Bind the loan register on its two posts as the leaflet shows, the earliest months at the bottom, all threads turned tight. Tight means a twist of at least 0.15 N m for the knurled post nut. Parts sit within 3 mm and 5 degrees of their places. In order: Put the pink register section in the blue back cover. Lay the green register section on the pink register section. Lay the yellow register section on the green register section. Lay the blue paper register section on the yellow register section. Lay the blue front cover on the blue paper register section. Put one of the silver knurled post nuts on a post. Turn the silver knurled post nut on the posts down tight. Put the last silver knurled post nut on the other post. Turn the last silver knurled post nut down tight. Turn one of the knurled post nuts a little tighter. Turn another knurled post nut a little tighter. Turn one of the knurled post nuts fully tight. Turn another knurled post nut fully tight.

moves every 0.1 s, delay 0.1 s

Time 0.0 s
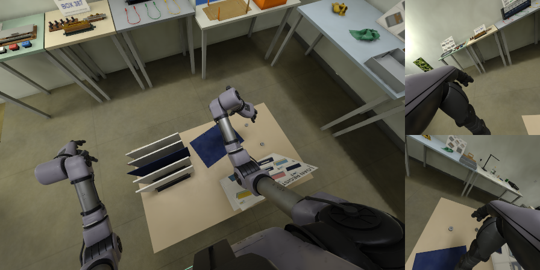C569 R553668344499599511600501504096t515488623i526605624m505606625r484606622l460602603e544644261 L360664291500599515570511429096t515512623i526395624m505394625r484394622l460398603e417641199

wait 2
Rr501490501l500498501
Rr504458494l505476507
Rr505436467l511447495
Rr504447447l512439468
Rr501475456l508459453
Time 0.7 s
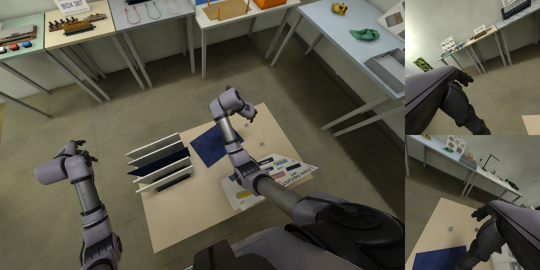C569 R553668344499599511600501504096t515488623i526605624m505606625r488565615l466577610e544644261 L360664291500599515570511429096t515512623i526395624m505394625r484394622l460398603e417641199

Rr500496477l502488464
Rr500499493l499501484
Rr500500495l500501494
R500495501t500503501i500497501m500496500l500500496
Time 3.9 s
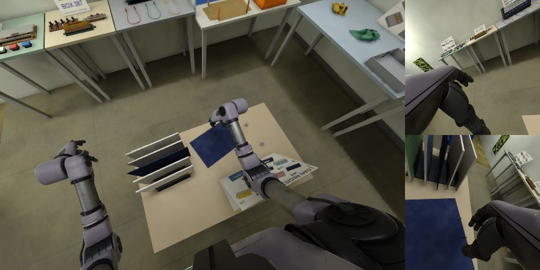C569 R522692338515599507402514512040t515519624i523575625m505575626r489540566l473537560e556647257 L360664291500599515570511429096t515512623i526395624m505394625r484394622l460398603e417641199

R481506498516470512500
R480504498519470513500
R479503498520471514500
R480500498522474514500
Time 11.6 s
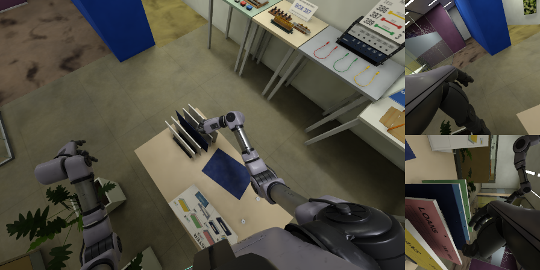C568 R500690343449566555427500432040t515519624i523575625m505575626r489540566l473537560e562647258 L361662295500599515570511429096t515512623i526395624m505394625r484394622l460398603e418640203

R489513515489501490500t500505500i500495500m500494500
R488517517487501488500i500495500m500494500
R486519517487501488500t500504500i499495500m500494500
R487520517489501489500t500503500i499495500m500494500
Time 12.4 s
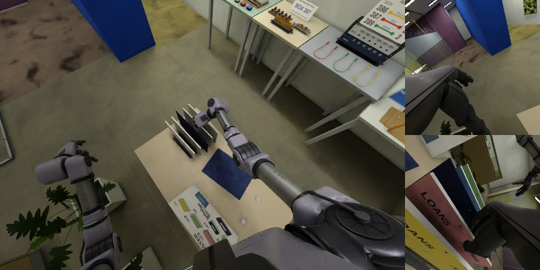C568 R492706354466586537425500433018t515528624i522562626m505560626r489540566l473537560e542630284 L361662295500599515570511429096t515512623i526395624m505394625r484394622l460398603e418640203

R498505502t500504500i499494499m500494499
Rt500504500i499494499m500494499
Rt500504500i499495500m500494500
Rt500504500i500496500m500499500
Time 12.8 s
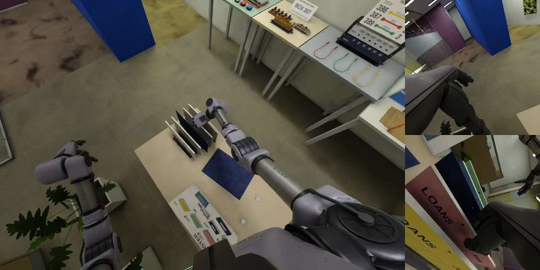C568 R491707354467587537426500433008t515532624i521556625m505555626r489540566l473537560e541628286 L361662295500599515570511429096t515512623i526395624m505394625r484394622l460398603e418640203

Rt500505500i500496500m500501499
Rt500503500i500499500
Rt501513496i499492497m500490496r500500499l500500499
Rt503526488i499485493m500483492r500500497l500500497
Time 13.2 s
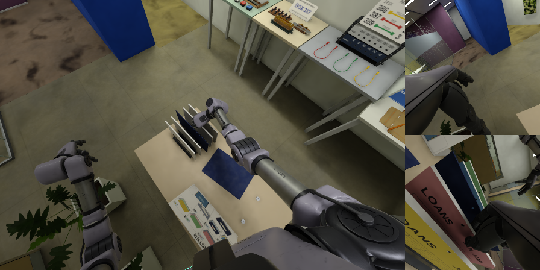C568 R492707354467587537425500433005t515535625i521555626m505556625r489540566l473537559e541628285 L361662295500599515570511429096t515512623i526395624m505394625r484394622l460398603e418640203

Rt505536481i498479490m500478489
Rt505535481m500480489r500500497
R501498501t505535481r500500497l500500498
R501493501l500500498
R500485501i498480490r500500497l500500498
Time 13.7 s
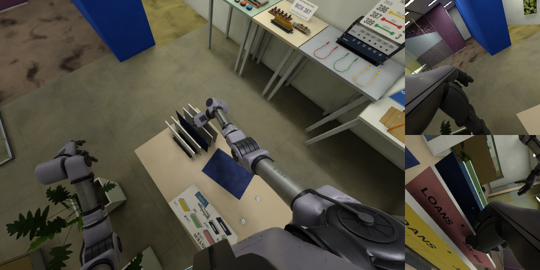C568 R492707354467587537426500433001t515537624i521553625m505553626r489540562l473538556e541628285 L361662295500599515570511429096t515512623i526395624m505394625r484394622l460398603e418640203

R500472501m500480488r500501497l500500498
R501461499
R509462490r500501498l500501498
R519469479
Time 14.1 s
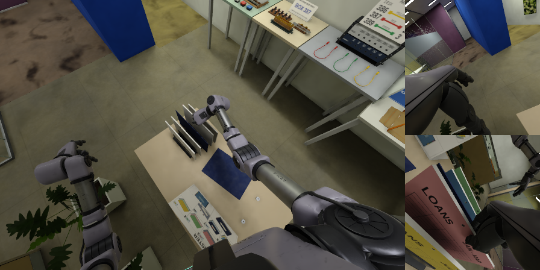C568 R493693353467587538426500433001t515537624i521553625m505552625r488541558l473538553e545635277 L361662295500599515570511429096t515512623i526395624m505394625r484394622l460398603e418640203

R529484468r500501498l500501498
R535494462
R537500459
R537500460m500482489r500501499l500501499
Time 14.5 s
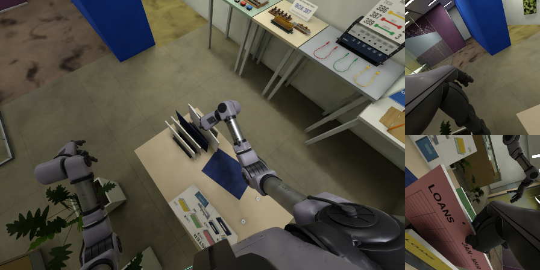C568 R504689340467587538425501434000t516537624i521553625m505552625r488542556l473539552e554643265 L361662295501599515570510429096t515512623i526395624m505394625r484394622l460398603e418640203

R537501459
R536501460
R537500459
R538500459
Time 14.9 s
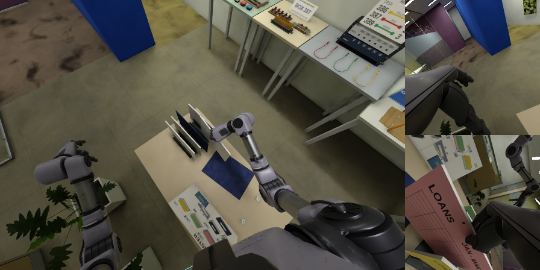C568 R522689321467587538425501434000t516537624i521553625m505552625r488543556l472540551e577649245 L361662295501599515570510429096t515512623i526395624m505394625r484394622l460398603e418640203

R537500460
R537500459
R538500459
R537500460499501500500
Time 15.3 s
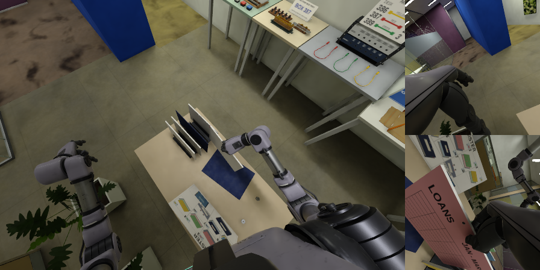C568 R537689304467587538425501434000t516537624i521553625m505552625r488543556l472540551e602642231 L361662295501599515570510429096t515512623i526395624m505394625r484394622l460398603e418640203

R535501464499506499500
R531501469499511497500
R522501477498514495500
R513501487497516495500
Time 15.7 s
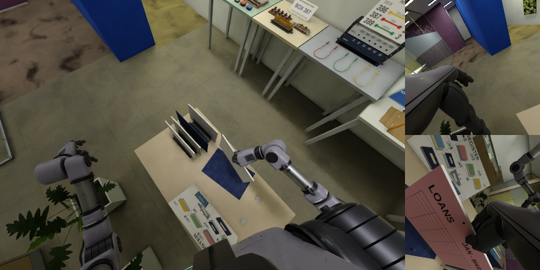C568 R550689290476589540417503444000t516537624i521553625m505552625r488543556l472540551e621627221 L361662295501599515570510429096t515512623i526395624m505394625r484394622l460398603e418640203

R508502493497518495500
R509502493498518494500
R510502493498518494500i498478489l500501500
R509501493498518494500
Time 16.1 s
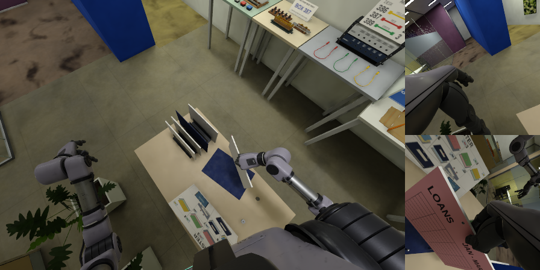C568 R554691288491591540407507464000t516537624i521553625m505552625r488543556l472540551e620626214 L361662295500599515570511429096t515512623i526395624m505394625r484394622l460398603e418640203

R509502493498518494500
R508502493498518493500
R509502494498518493500
R509502494498518494500
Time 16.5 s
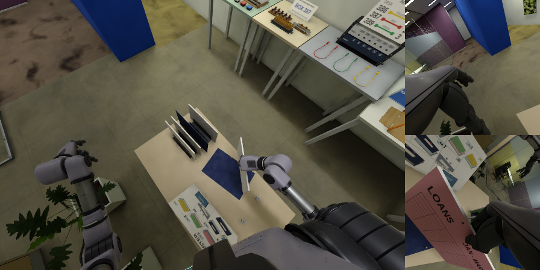C568 R559692285512593536402516492000t516537624i521553626m505552625r488543556l472540551e612629201 L361662295500599515570511429096t515512623i526395624m505394625r484394622l460398603e418640203

R510502494498518494500
R509502494497518493500
R509502494497518493500
R509502494498518494500
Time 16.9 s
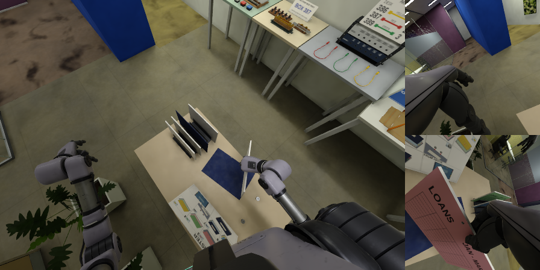C568 R563693282528592527404524517000t516537624i521554626m505552625r488543556l472540551e602632193 L361662295500599515570511429096t515512623i526395624m505394625r484394622l460398603e418640203

R509502494498517494500
R509502494497518493500m500483490
R509502495497518493500
R510503495497518493500
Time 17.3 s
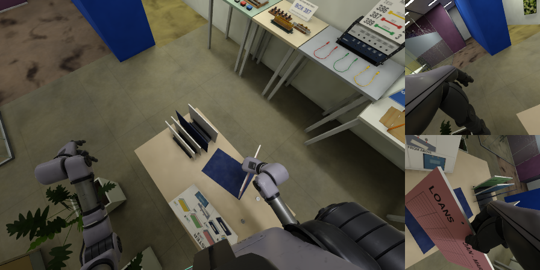C568 R568694279541590515414533539000t516537624i521554626m505551625r488543556l472540551e591634188 L361662295500599515570511429096t515512623i526395624m505394625r484394622l460398603e418640203

R510503495498518493500
R509502495498518493500
R509502495497517494500
R510502496497517494500
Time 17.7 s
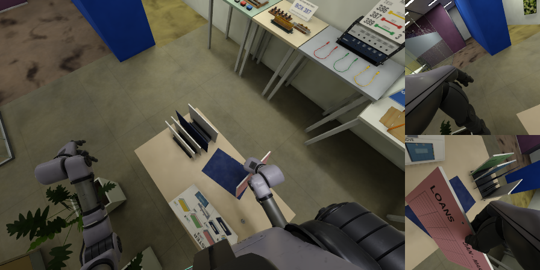C568 R572695276551586500430541558000t516537624i521554626m505551625r488543556l472540551e583636187 L361662295500599515570511429096t515512623i526395624m505394625r484394622l460398603e418640203

R511503496497518494500t503535481i498477488m500484491
R510503495497518493500
R510502495498517493500
R510502495498517494500
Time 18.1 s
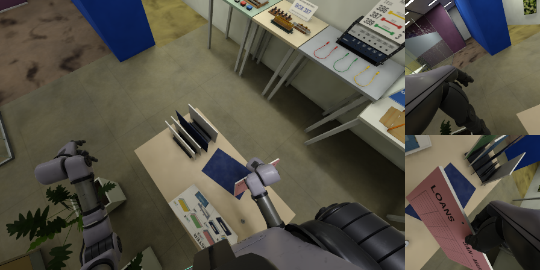C568 R577697273556581483451549572000t516537624i521554626m505551625r488543556l472540551e579638188 L361662295500599515570511429096t515512623i526395624m505394625r484394622l460398603e418640203

R509502496497515495500
R507502498497512496500
R505501499498509496500
R504500498499506497500
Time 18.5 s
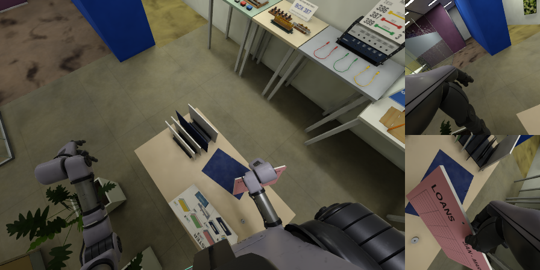C568 R580698272556578471466553578000t516537624i521554626m505551625r488543556l472540551e579639190 L361662295500599515570511429096t515512623i526395624m505394625r484394622l460398603e418640203

hold
Rt502535481m500485492
hold
hold
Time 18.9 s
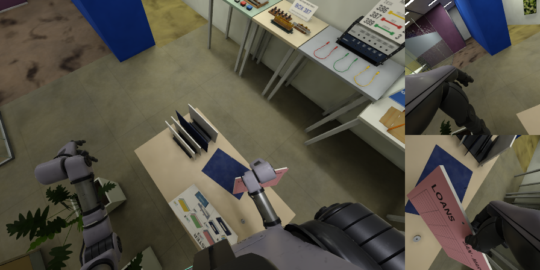C568 R580698271556577469470554579000t516537624i521554626m505551625r488543556l472540551e578639190 L361662295500599515570511429096t515512623i526395624m505394625r484394622l460398603e418640203

B504502495
B513507482
B526513464
B538518449
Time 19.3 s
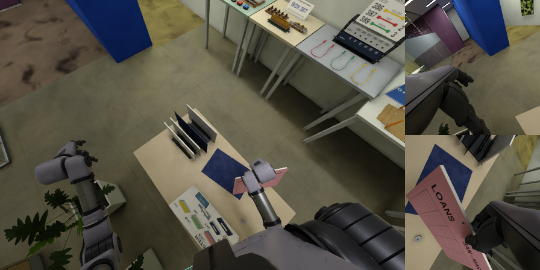C569 R582700270556577468472554580000t516537624i521553626m505551626r488543556l472540551e578641190 L363664299501599515568511428096t515512623i526395624m505394625r484394622l460398603e417642206

B546521439
B549522435
B547522437
B538518448
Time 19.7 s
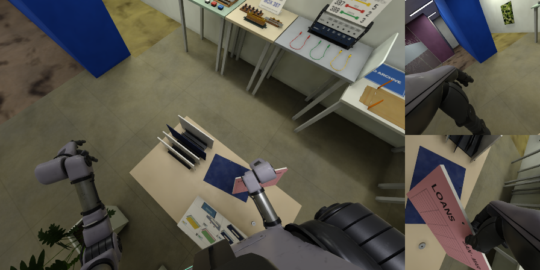C569 R581699270555577467473553580000t516537624i521553625m505551626r488543556l472540551e576641190 L362664302501599515567511427096t515512623i526395624m505394625r484394622l460398603e416641208

B526512465
B512506483
B507506488
B512512477
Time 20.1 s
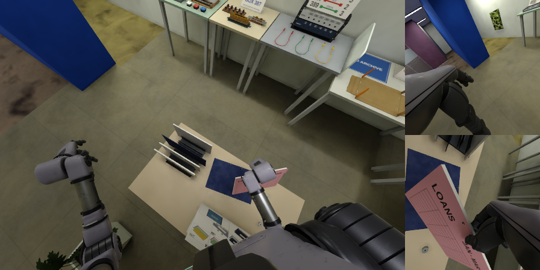C568 R580699269556577470470553579000t516537624i521553625m505551626r488543556l472540551e579641188 L361664291500599515570510430096t515512623i526395624m505394625r484394622l460398603e418642199

R499500500 B524522459
B534530443
B539534436
B540534434
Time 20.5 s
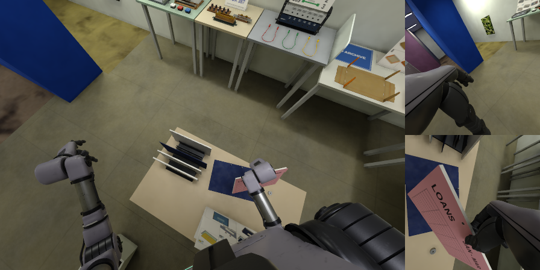C569 R579695270555577468472553580000t516536624i521553625m505550626r488543556l472540551e578637190 L360659299500599515568511428096t515512623i526395624m505394625r484394622l460398603e417637202

B536531440
B528524453
R502499499499500499500 B517516470
B508508486
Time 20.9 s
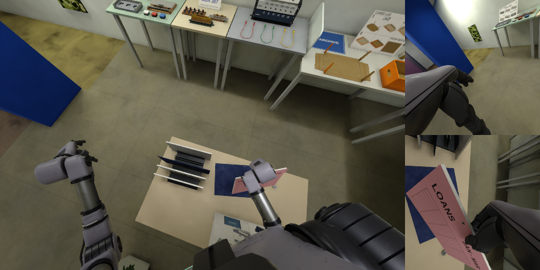C568 R580705270556577469470554579000t516536624i521553625m505550626r488543556l472540551e580646189 L361669293500599515570510429096t515512623i526395624m505394625r484394622l460398603e419646199

B506509486
Rt501536481m500486492 B512520471
B520534452
B527544440
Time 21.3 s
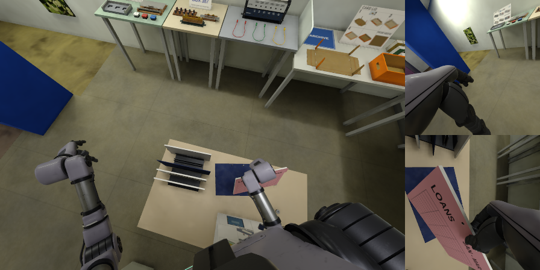C568 R577702272556576467473554580000t516536624i521553625m505550626r488543556l472540551e572644191 L358667302501599515568511427096t515512623i526395624m505394625r484394622l460398603e411645209

B529547436
B528544438
B524538446
B516527463
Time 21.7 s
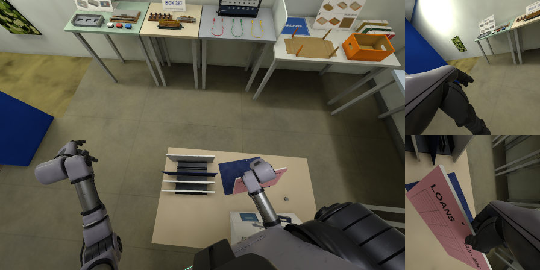C569 R579697267556577468471554579000t515536624i521553625m505551626r488543556l472540551e579639187 L360661294500599515569511428096t515512623i526395624m505394625r484394622l460398603e418639199

B508513481
hold
hold
hold
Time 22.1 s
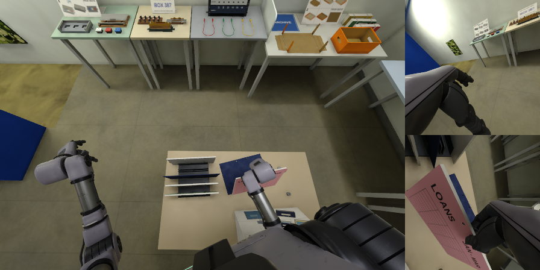C569 R582701269557576470470554579000t515536624i521553625m505551626r488543556l472540551e580643188 L362665291500599515570510430096t515512623i526395624m505394625r484394622l460398603e420643199

hold
hold
hold
R498504501
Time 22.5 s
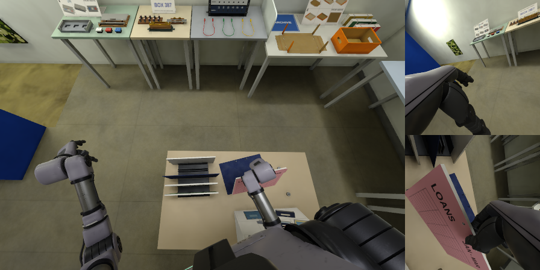C569 R582701269557576469470554579000t515536624i521553625m505551626r488543556l472540551e580643188 L362665291500599515570511430096t515512623i526395624m505394625r484394622l460398603e420643199

R497511502500499499500
R494520502500497498500
R493526503500496498500
R493526503500497498500
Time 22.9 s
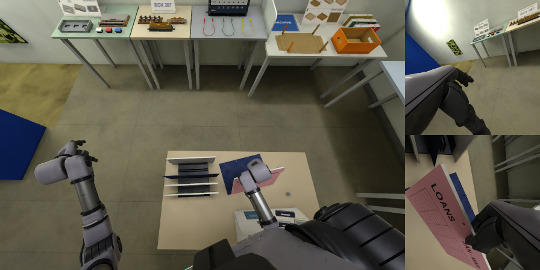C569 R580709270559575471468554578000t515536624i521553625m505551626r488543556l472540551e576644189 L362665291500599515570511430096t515512623i526395624m505394625r484394622l460398603e420643199

R495520502500498499500
R497513501
R499507501
R499505505498500499500
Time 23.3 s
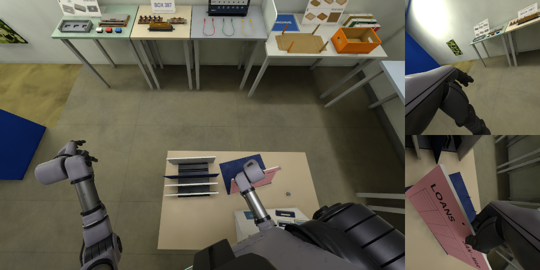C569 R578715270561575473468555577000t515536624i521553625m505551626r488543556l472540551e574645190 L362665291500599515570511430096t515512623i526395624m505394625r484394622l460398603e420643199

R498506510496501498500
R495511520492501498500
R493516527489501497500
R492520531487502496500
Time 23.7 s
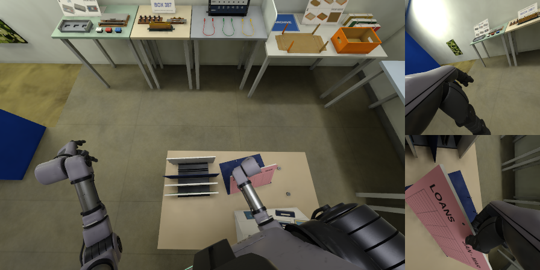C569 R577720277562570465470563572000t515537624i521553625m505551626r488543556l472540551e571650203 L362665291500599515570511430096t515512623i526395624m505394625r484394622l460398603e420643199

R491524531486502495500
R492527530486502495500
R493529528486502495500
R494527523488501495500
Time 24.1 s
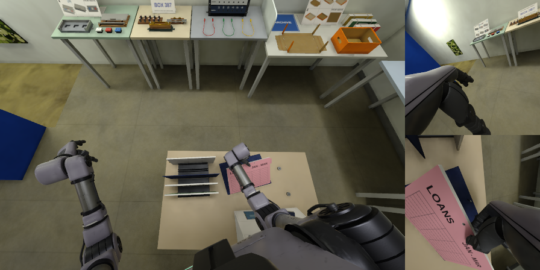C569 R574730289566556450478578558000t514537624i521553625m505552626r488543556l472540551e564654228 L362665291500599515570511430096t515512623i526395624m505394625r484394622l460398603e420643199

R495526518490501496500
R496519511493501498500
R498513507495500498500
R499507503498500499500
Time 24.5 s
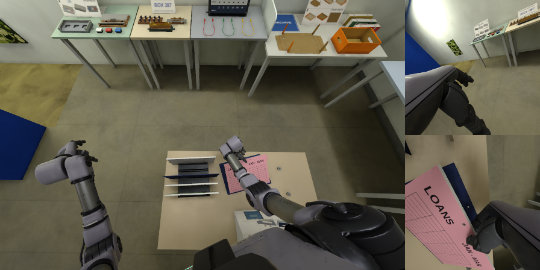C569 R572739294568546443483586548000t513537624i521553625m505553626r488543556l472540551e557652246 L362665291500599515570511430096t515512623i526395624m505394625r484394622l460398603e420643199

hold
Rt505534482m500483490
hold
R500500500500500501500
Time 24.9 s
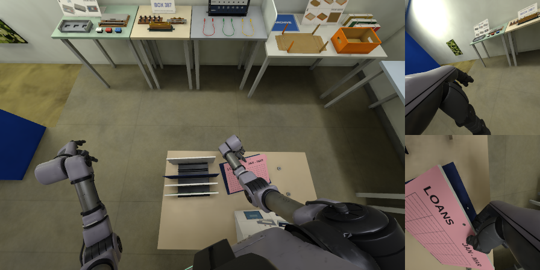C569 R572739294568546442483586548000t513537624i521553625m505553626r488543556l472540551e557652246 L362665291500599515570511430096t515512623i526395624m505394625r484394622l460398603e420643199

R500502501501499502500
R500504502502499504500
R500506502503498506500
R500508502503498507500
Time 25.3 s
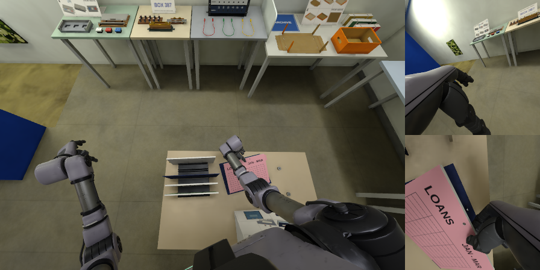C569 R572740295567549444479584549000t514538623i521553625m505553627r488543556l472540551e558652246 L362665291500599515570511430096t515512623i526395624m505394625r484394622l460398603e420643199

R500509502503498508500
R500509503504498508500
R500508502504498508500t506533483i498476487m500481489
R499508502503499508500
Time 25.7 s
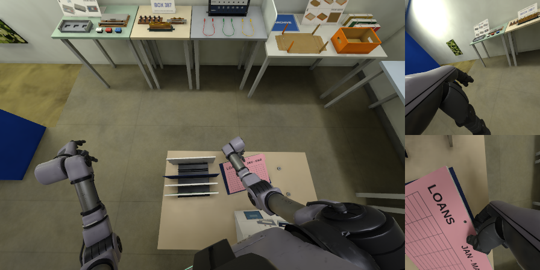C569 R572744296563559449468579552000t514539623i521554626m505554627r488543556l472540551e561653244 L362665291500599515570511430096t515512623i526395624m505394625r484394622l460398603e420643199

R499509502503499508500
R500508503504499508500
R500506502504499506500
R500504501503499504500
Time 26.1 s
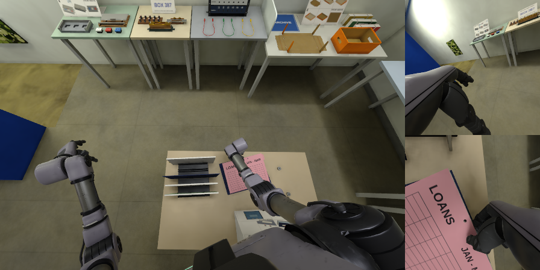C569 R572748297557566452460574555002t514538623i521555626m505554627r488543556l472540551e563653243 L362665291500599515570511430096t515512623i526395624m505394625r484394622l460398603e420643199

hold
Ri498475488
hold
Rt507532484m500480488
hold
R500501501501500503500i498473487
hold
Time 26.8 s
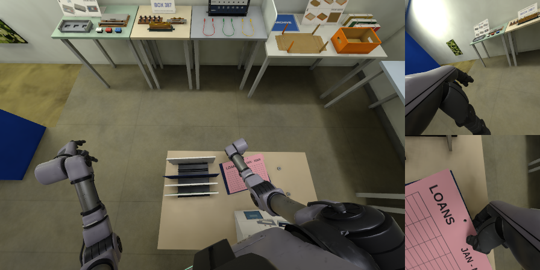C569 R571749297557567452460573555002t514538623i521555626m505553627r488543556l472540551e563653243 L362665291500599515570511430096t515512623i526395624m505394625r484394622l460398603e420643199

R500502501501501503500
hold
hold
R499503500501500502500
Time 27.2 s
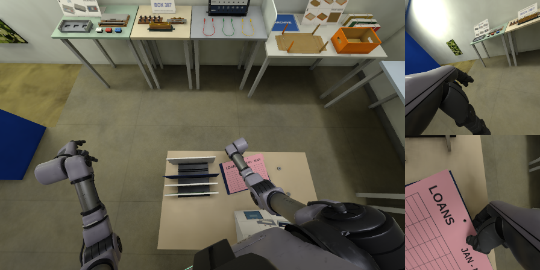C569 R571749297556567451460574555002t514538623i521555626m505553627r488543556l472540551e563653244 L362665291500599515570511430096t515512623i526395624m505394625r484394622l460398603e420643199

R499505501500500502500
R499506501499500502500
R500507500498500501500
R500507500498500501500
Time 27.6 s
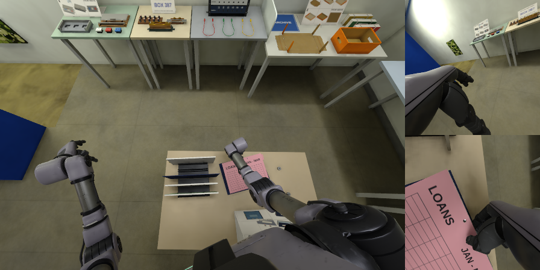C569 R571750298556565449461575553002t514538623i521555626m505553627r488543556l472540551e562652247 L362665291500599515570511430096t515512623i526395624m505394625r484394622l460398603e420643199

R500507500498500502500
R500508500499500502500t508533484
R499508500499500501500
R500499499500500500500t508536483i498477488m500483489
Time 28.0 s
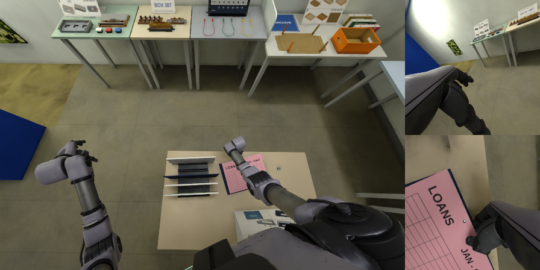C569 R571752298557562446462578549002t514535624i521553625m505551627r488543556l472540551e559650254 L362665291500599515570511430096t515512623i526395624m505394625r484394622l460398603e420643199

R500498498501500502500t506538481i499482491m500482487
hold
Rt505536482i498479490m500480486
hold
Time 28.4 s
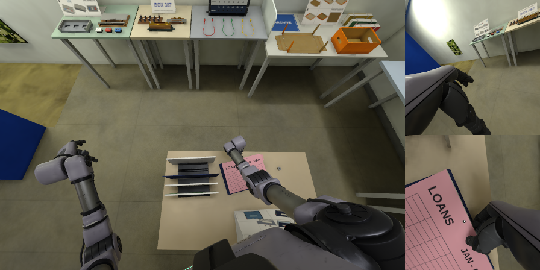C569 R571752298557561445462579548002t514537623i521554625m505552627r488543556l472540551e559650254 L362665291500599515570511430096t515512623i526395624m505394625r484394622l460398603e420643199

hold
R501501500
R501500500502499502500
hold
R501500500502500502500t506535483i498477489
R501500501502501502500
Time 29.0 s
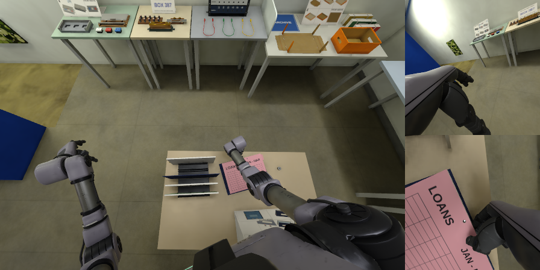C569 R571751298557562446461578549002t514537623i521554625m505552627r488543556l472540551e560651253 L362665291500599515570511430096t515512623i526395624m505394625r484394622l460398603e420643199

hold
R501500500501501502500
R501501500
R501502500
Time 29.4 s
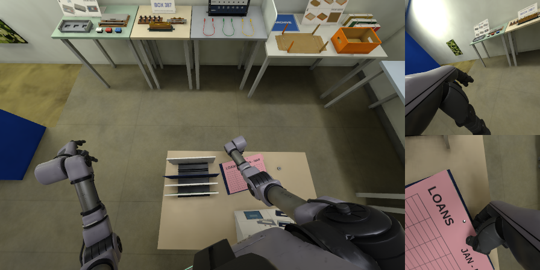C569 R571751298556562445462578550002t514536623i521554625m505552627r488543556l472540551e561651253 L362665291500599515570511430096t515512623i526395624m505394625r484394622l460398603e420643199

R500504501500500501500
R500505501499500501500
R500506501498500501500
R500507500499500501500
